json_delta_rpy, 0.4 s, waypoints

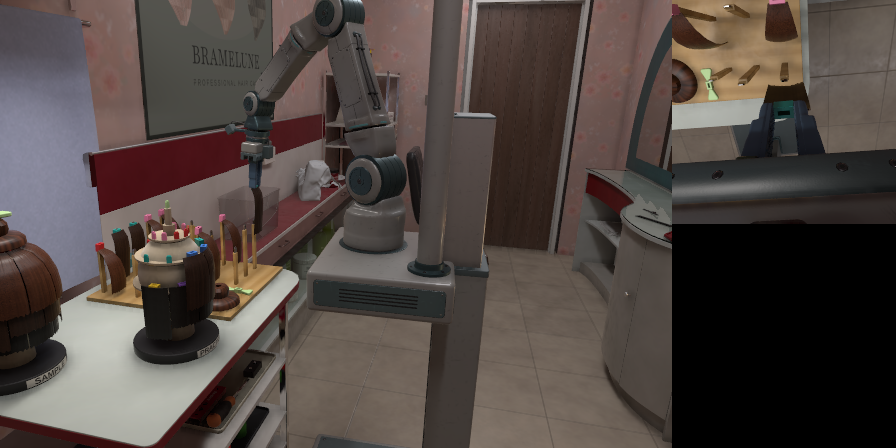R 434 -199 1077, 8 0 -100, -5 -100 0, 18. Base. Camera -76 1142 1355, 19 -94 -27, -98 -20 2

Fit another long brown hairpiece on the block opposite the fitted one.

{"arm": {"position": {"x": -10.8, "y": 46.1, "z": 58.2}, "rotation": {"roll": 0.1, "pitch": 0.7, "yaw": 0.1}, "grip": 0.11}, "base": {"forward": 0.2, "left": 0.0, "turn_left": 0.0}}
